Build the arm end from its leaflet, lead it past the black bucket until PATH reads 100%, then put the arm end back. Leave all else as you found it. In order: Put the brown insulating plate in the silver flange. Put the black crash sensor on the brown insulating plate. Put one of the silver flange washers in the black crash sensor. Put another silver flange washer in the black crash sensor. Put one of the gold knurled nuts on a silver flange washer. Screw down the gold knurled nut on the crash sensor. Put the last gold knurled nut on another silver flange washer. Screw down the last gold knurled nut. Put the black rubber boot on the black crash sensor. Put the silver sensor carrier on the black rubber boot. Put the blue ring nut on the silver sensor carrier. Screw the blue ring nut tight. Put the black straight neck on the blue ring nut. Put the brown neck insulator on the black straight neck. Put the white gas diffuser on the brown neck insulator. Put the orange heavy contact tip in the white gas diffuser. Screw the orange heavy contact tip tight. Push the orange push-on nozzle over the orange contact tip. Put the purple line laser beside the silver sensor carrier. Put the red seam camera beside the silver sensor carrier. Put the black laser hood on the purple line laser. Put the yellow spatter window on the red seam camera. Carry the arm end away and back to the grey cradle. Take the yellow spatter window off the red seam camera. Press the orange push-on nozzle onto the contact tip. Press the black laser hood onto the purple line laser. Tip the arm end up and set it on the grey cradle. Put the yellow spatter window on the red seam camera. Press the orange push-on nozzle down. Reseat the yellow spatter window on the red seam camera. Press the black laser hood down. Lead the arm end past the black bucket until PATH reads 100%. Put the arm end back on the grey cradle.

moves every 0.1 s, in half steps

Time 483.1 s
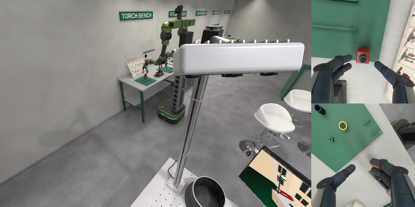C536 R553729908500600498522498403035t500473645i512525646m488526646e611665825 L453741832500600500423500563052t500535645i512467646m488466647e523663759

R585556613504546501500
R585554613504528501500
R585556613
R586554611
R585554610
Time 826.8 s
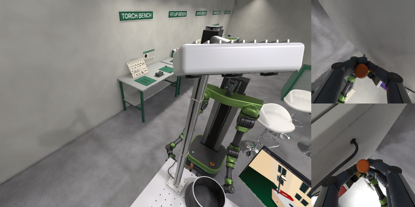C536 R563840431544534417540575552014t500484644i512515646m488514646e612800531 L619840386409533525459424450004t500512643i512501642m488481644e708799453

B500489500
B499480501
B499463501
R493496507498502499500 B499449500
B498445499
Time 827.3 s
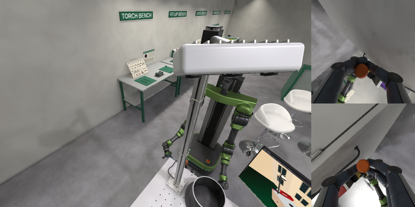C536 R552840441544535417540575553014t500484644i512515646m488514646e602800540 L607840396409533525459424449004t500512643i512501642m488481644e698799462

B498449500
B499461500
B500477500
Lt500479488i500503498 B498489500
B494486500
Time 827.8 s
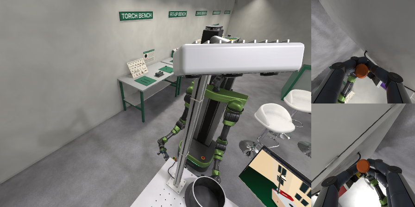C536 R541840451544535417540575553014t500484644i512515646m488514646e588800552 L596840406409532525459424449004t500512643i512501642m488481644e684799473

B487473500
B481458500
B477449500
B476447500
B478452500
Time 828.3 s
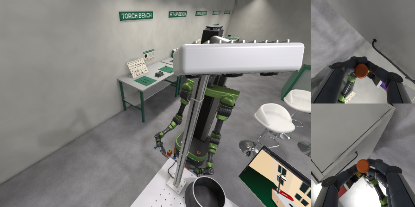C536 R530840473544535417540575553014t500484644i512515646m488514646e579800572 L585840428409533525459424450004t500512643i512501642m488481644e675799494

B482462501
B489476501
hold
hold
hold
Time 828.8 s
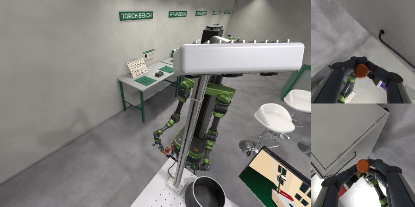C536 R526840481544535417539575553014t500484644i512515646m488514646e573800583 L582840436409532525459424449004t500512643i512501642m488481644e669799504

hold
hold
hold
Li500502499m500535481
hold
hold
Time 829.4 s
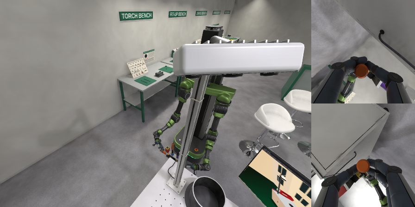C536 R526840481544535417540575553014t500484644i512515646m488514646e573800582 L581840436409532525459424449004t500512643i512501642m488481644e669799504

L502494501
R501492503 L502492501
R501486503e498492499 L502486501e500492500
R501480503e498484499 L502480501e498484499
R501470503e498474499 L502470501e499474497
R501462503t500526487i500468481m500480491e498466499 L502462501e499466497
R501452503e498458499 L502452501e498458499
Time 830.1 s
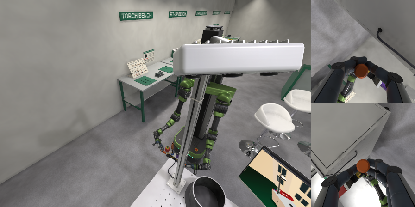C536 R526837481544535417540575553014t500484644i512515646m488514646e573797582 L581837436409532525459424449004t500512643i512501642m488481644e669796504

R502444501e498450499 L502444501e500450500
R502434501e500444500 L502434501e500444500
R502426501e502440501 L503428502e501440503
R501418503e503438502 L503420502e502440504
R501420503e502438501 L502422501e502438504
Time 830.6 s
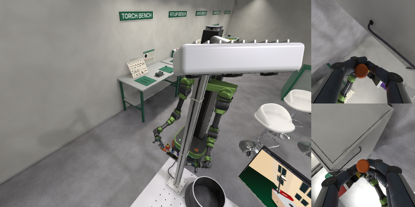C536 R526825481544535417540575553014t500484644i512515646m488514646e574786583 L582826436409533525459424449004t500512643i512501642m488481644e670786505

R501428503e500438500 L502426501e500438500
R501430503e498438499 L502430501e500438500
R501432503e498438499 L502432501e499438497
R501432503e498438499 L502432501e499438497
R501432503e498438499 L502432501e499438497
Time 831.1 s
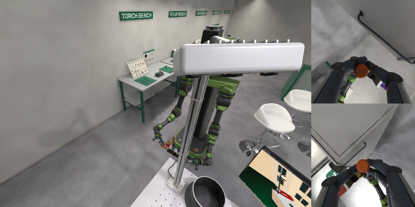C536 R526813481544535417540575553014t500484644i512515646m488514646e574774583 L581813436409533525459424449004t500512643i512501642m488481644e670774505

R501432503e498438499 L502430501e498438499
R502434501e497438498 L502432501e499438497
R502432501e498438499 L502432501e499438497
R502430501e498438499 L502432501e498438499
R501432503e498438499 L502432501e499438497
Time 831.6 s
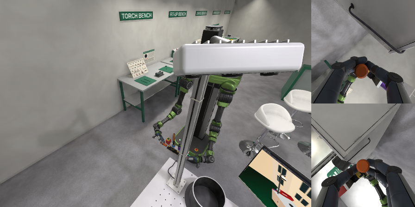C536 R526801481544535417540575553014t500484644i512515646m488514646e574763583 L581801436409533525459424449004t500512643i512501642m488481644e670762505

R501430503e498438499 L502430501e500438500
R501434503e498438499 L503432502e499438497
R501430503e498438499 L503430502t500478488i500501500e500438500
R501432503e498438499 L503434502e499438497
R501434503e497438498 L502434501e499438497
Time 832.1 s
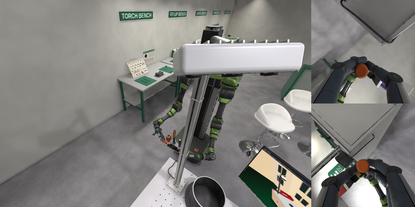C536 R526789481544535417540575553014t500484644i512515646m488514646e574751583 L581789436409533525459424449004t500512643i512500642m488481644e670751505

R501434503e498438499 L502434501e499438497
R501434503e497438498 L502434501e498438496
R501432503e498438499 L502432501e499438497
R501430503e498438499 L503430502e499438497
R501430503e498438499 L503430502e498438499
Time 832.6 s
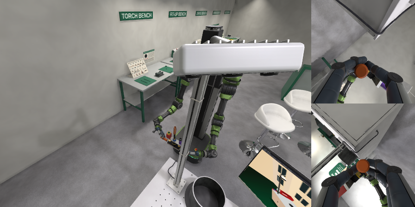C536 R526778481544535417540575553014t500484644i512515646m488514646e574739583 L581778436409533525459424449004t500512643i512500642m488481644e670739505

R501432503e498438499 L503434502e499438497
R502434504e498438499 L502434501e499438497
R502434504e498438499 L502434501e498438496
R501432503e498438499 L502430501e499438497
R501434503e498438499 L503432502e499438497
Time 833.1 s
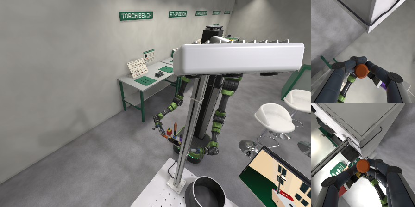C536 R526766481544535417540575553014t500484644i512515646m488514646e574727583 L581766436409533525459424449004t500512643i512500642m488481644e670727505

R502432501e498438499 L503432502e499438497
R502434501e497438498 L503434502e499438497
R503432502e498438499 L503432502e499438497
R502432504e498438499 L502432501e498438496
R502432504e498438499 L502432501e499438497
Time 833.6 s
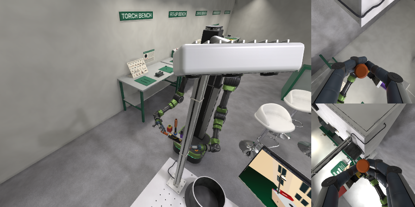C536 R526754481544535417540575553014t500484644i512515646m488514646e574716583 L581754436409533525459424449004t500512643i512500642m488481644e670715505

R502432504e498438499 L503434502e498438496
R501436503e497438498 L503436502e498438496
R501442503e493438495 L503442502e497438493
R501450503e492442494 L503450502e496442492
R501458503e493452495 L502458501e497452493
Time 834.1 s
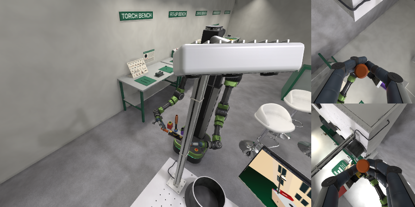C536 R526743481544535417540575553014t500484644i512515646m488514646e574704583 L581744436409532525459424449004t500512643i512500642m488481644e670704505

R502466504e495466497 L502468501e497466493
R502476504 L503476502
hold
L503490502
hold
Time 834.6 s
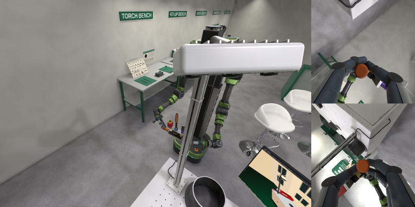C536 R526740481544535417540575553014t500484644i512515646m488514646e574700583 L581740436409533525459424449004t500512643i512500642m488481644e670700505

hold
R501492503
R501486503e497492498 L503486502e499492497
R501474503e497480498 L503474502e499480497
R501460503e497464498 L503458502e499464497
R502444504e498452499 L503444502e499452497
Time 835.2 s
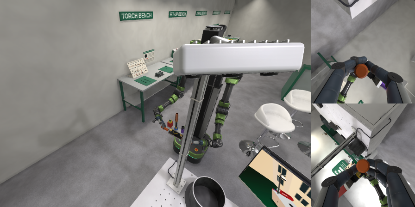C536 R526738481544535417540575553014t500484644i512515646m488514646e573698583 L581738436409533525459424449004t500512643i512500642m488481644e670697505

R502430504e502444501 L503430502e500444500
R502422504e502440501 L503422502e501440503
R502420504e502438501 L503422502e501438503
R502426504e498438499 L503426502e500438500
R501430503e498438499 L503430502e499438497
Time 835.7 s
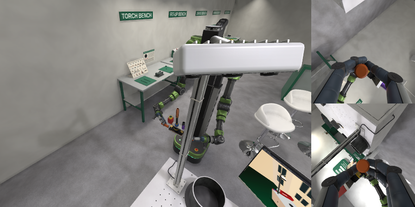C536 R526725481544535417540575553014t500484644i512515646m488514646e574687583 L581725436409533525459424449004t500512643i512500642m488481644e670686505

R501432503e497438498 L503432502e498438496
R501430503e497438498 L502430501e499438497
R501432503e497438498 L503432502e498438496
R502432504e498438499 L503430502e499438497
R502432504e497438498 L503432502e499438497
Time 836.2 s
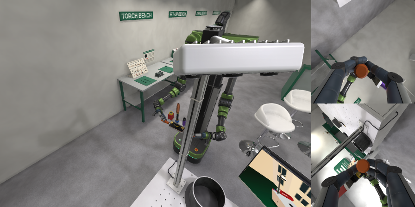C536 R526713481544535417540575553014t500484644i512515646m488514646e574675583 L581713436409533525459424449004t500512643i512500642m488481644e670675505

R502432504e497438498 L503432502e498438496
R502434504e497438498 L503434502e498438496
R502438504e495438497 L503438502e497438493
R502448504e492438494 L503448502e497438491
R502460504e490452493 L503462502e495452489
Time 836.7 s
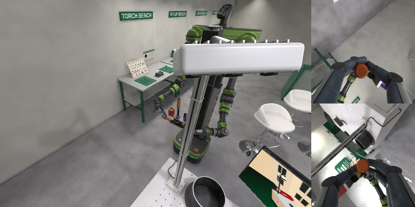C536 R526702481544535417540575553014t500484644i512515646m488514646e574663583 L581702436409532525459424449004t500512643i512500642m488481644e670663505

Re492472494 Le497470491
hold
hold
hold
hold
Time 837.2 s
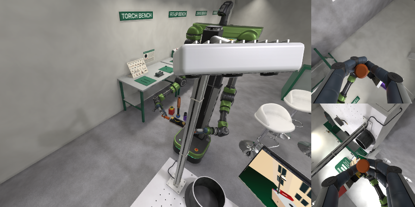C536 R526700481544535417540575553014t500484644i512515646m488514646e573660583 L581700436409532525459424449004t500512643i512500642m488481644e669659504

B502497500
B506492500
R499494504 B512484499
B517477499
B521470499
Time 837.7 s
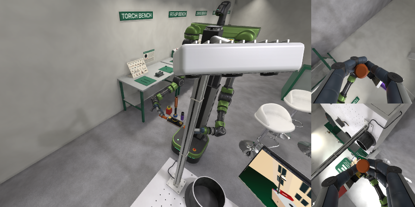C536 R518700481544535417539575553014t500484644i512515646m488514646e566659583 L573700436409532525459424449004t500511643i512500642m488480644e662659504

B526465499
B530459498
R501494506 B534454498
B536449498
B539446498
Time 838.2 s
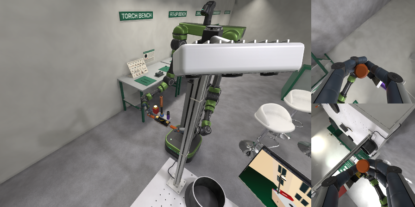C536 R489700484544535417540575553014t500484644i512515646m488514646e540659585 L544700438409532526459424450004t500511643i512500642m488480644e635659506

B541443498
B544441498
B545439498
L501494503 B545439498
Rt500526488i500467480m500479490 B544439498
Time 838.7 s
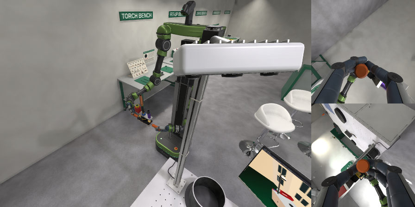C536 R450700487543535417540575552014t500484644i512515646m488514646e503659587 L504700441409533526458424450004t500511643i512500642m488481644e598659508

B543440498
B542442498
B540445498
B537449498
B534453498
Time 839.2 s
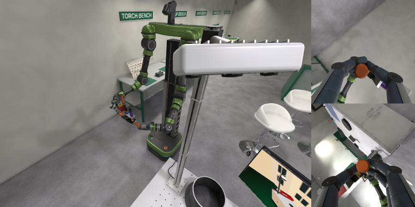C536 R414700490543534416541575552014t500483644i512515646m488514646e467660591 L468700444409533527458424450004t500511643i512500642m488481644e561659510

B531458498
B527463498
B522469499
B518476499
B513483500
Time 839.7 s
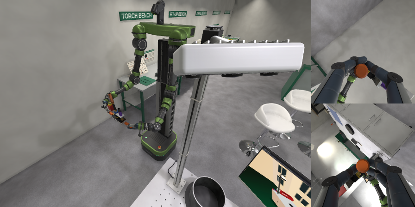C536 R393700492542534416541575552014t500483644i512515646m488514646e445660593 L447700446410533527458424450004t500511643i512500642m488481644e539659512

B508489500
hold
B502499500
Lt500479488m500536480 B505501500
B509500500
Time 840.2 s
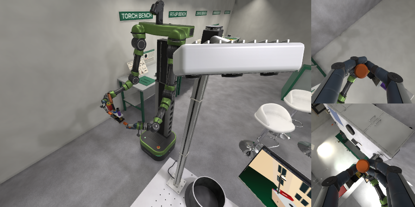C536 R391699492542535416541575551014t500483644i512515646m488514646e441660592 L445700445409532527458424450004t500511643i512500642m488481644e535659512

B513499500
B516498500
B520498500
B523498500
B526497501
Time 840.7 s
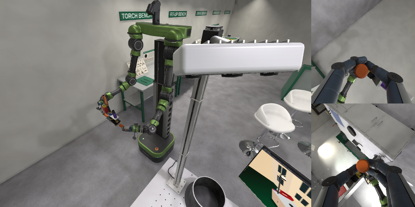C536 R383700485542535416541575552014t500483644i512515646m488514646e435659586 L438700438409533527458424450004t500511643i512500642m488481644e529659505

B529497501
B532497501
B535497500
B538497501
B541497501
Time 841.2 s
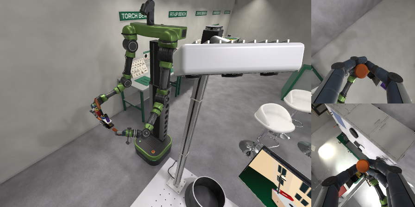C536 R371700472542535416541575552014t500483644i512515646m488514646e423659574 L426700426409533527458424450004t500511643i512500642m488481644e517659493

B544496501
B546495501
B548496501
B551496501
B553495501
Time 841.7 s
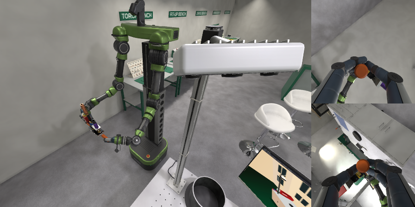C536 R354700454543535416541575552014t500483644i512515646m488514646e406660557 L409700408409533527458424450004t500511643i512500642m488481644e500659477

B555495501
B556495501
B558495501
B560494501
B561495501
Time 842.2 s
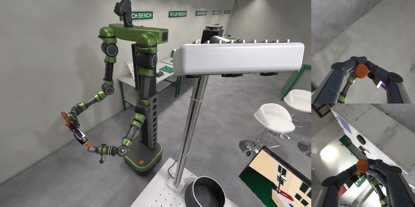C536 R334700433543535417541575552014t500483644i512515646m488514646e385660536 L388700387409533526458424450004t500511643i512500642m488481644e480659456

B562495501
B563495501
B564494501
L503494502 B564494501
B564494502
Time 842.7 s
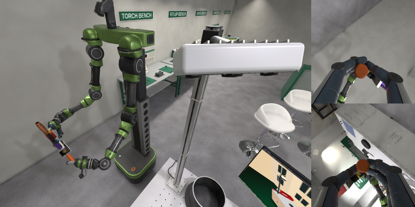C536 R311700409543535417540575552014t500483644i512515646m488514646e362660513 L366700363409533526459424450004t500511643i512500642m488481644e457659433

B564494502
B564494501
B564494501
B564495501
B563495501
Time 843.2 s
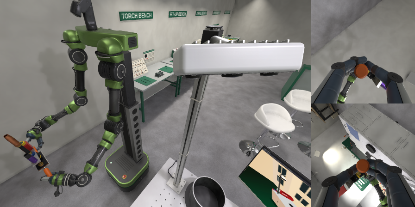C536 R288700385544535417540575552014t500483644i512515646m488514646e339660489 L344700340409533525459424450004t500511643i512500642m488481644e435659410

B562494501
B560494501
B559495501
B558495501
B557495501
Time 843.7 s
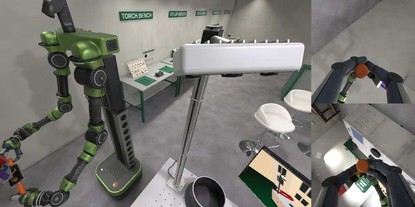C536 R267700363544535417540575553014t500483644i512515646m488514646e318660467 L323700318409533525459424449004t500511643i512500642m488481644e413659388

B555495501
B553495501
B551495501
B548496501
B546496501
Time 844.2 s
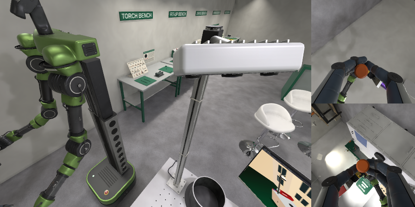C536 R249700343544535417540575553014t500483645i512515646m488514646e299660447 L305700298409533525459424449004t500511643i512500642m488481644e395659369

B543496501
B541496501
B538497501
B535497501
B532497501
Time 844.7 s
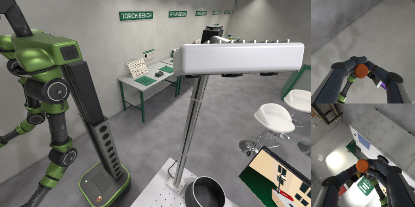C536 R236700329545535417540575553014t500483645i512515646m488514646e285660432 L291700284409533525459424449004t500511643i512500642m488481644e381659354

B529497500
B526498500
B523498500
B519499501
B516499501
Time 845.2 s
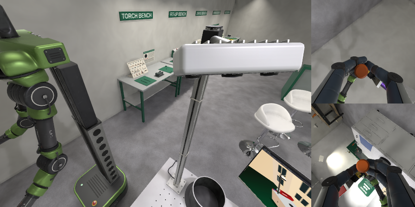C536 R228700320545535418540575553014t500483645i512515646m488514646e276660423 L283700275409533524459424449004t500511643i512500642m488481644e372659345

B512499500
B509499500
B505499500
hold
B503499501
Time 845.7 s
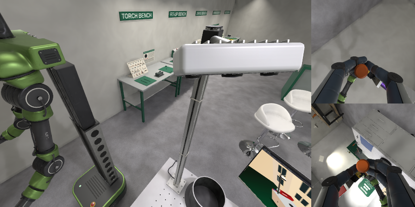C536 R225700317545535418540575553014t500483645i512515646m488514646e273660420 L281700273409533524459424449004t500511643i512500642m488481644e369659342

B506499502
B511498503
B515497504
B520496506
B524495508
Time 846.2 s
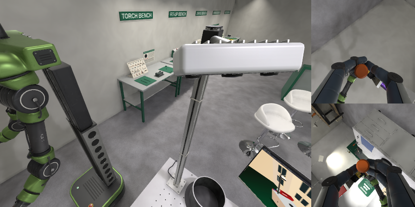C536 R221700311546535418539575553014t500483645i512515646m488514646e268659414 L278700267408532523460424448004t500511643i512500642m488481644e365659338

B529495509
B532494509
B536493510
B539492512
B543492513
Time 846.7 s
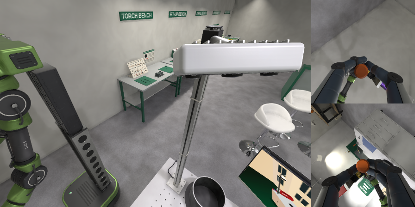C536 R212700294549535420537575555014t500483645i512515646m488514646e255660400 L270700253407532519462424447004t500511643i512500642m488481644e355659327

B546492514
B549491515
Li500501500 B551490516
B554490516
B556490517
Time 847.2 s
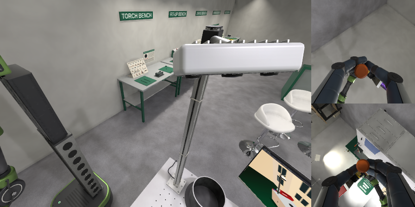C536 R199700269553535423534575557014t500483645i512515646m488514646e236659378 L259700231407533514465424445004t500511643i512500643m488481644e340659311

B558489518
B560489518
B561489518
B562489519
B563488519
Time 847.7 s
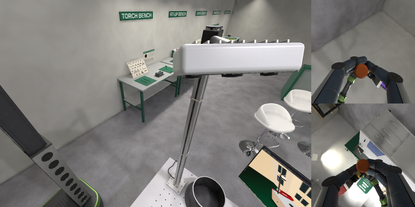C536 R185700239558535426530575559014t500483645i512515646m488514646e216660351 L248700204406533508469424443004t500511643i512500643m488481644e324659290

B564488519
B564488519
B563489520
B563489519
B562489519
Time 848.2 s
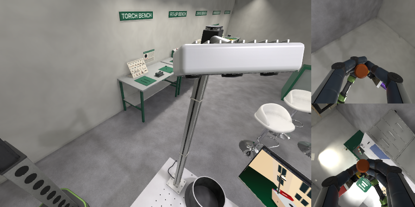C536 R173700206563535431526575561014t500483645i512515646m488514646e196660320 L237700176405533502473424441004t500511643i512500643m488481644e308659267

B561488518
B559489518
B557489517
B556490517
B554490516
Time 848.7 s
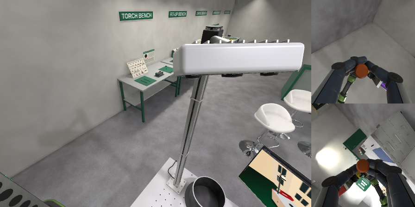C536 R163700176567535435522575562014t500483645i512515646m488514646e180660290 L230700150406533496476424439004t500511643i512500643m488481644e294659244

B551491516
B548491515
B545491514
B542492512
B538493511
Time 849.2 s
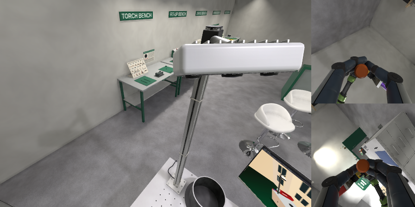C536 R158700151571535438519575563014t500483645i512515646m488514646e168660265 L225700128406533491480424438004t500511643i512500643m488481644e285659225

B535494510
B531494510
B527494509
B522495507
B518496505
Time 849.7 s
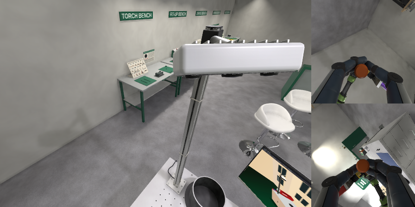C536 R155700136572535440517575564014t500483645i512515646m488514646e161660249 L223700115406533488481424437004t500511643i512500643m488481644e279659213

B514498504
B511498503
hold
hold
hold
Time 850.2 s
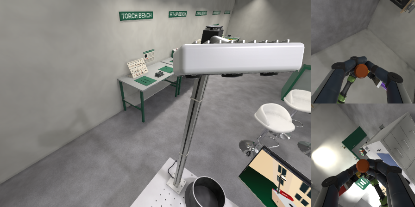C536 R154700132573535441516575564014t500483645i512515646m488514646e159660245 L223700112406533488482424437004t500511643i512500643m488481644e278659210

hold
hold
B496501499
B490502497
B484503496
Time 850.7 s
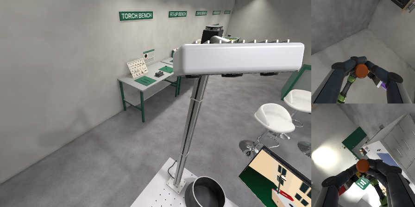C536 R154700134573535441517575564014t500483645i512515646m488514645e160660246 L223701113406533488481424437004t500511643i512500643m488481644e278659211

Lt500480489 B478503495
B472504493
B467505491
B462506490
B457507489
